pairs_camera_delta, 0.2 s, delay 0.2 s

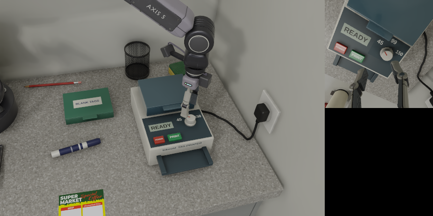R 66 -7 809, -4 69 72, 49 -62 62, 40. Camera 729, 5 -69 -72

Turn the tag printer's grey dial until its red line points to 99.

position x=+8 y=+10 z=+31
